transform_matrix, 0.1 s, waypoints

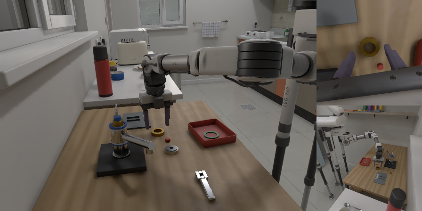R 675 -273 41, 0 0 -100, -98 18 0, 65. Base. Camera 1010 450 413, -40 -85 -35, -89 44 -5
matrix: -0.183 -0.983 -0.003 0.675 -0.983 0.183 0.000 -0.273 0.001 0.003 -1.000 0.041; gripper: 0.065
base: 0.000 0.000 0.000

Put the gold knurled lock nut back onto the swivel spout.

matrix: -0.173 -0.985 0.000 0.675 -0.985 0.173 0.004 -0.273 -0.004 0.001 -1.000 0.025; gripper: 0.064
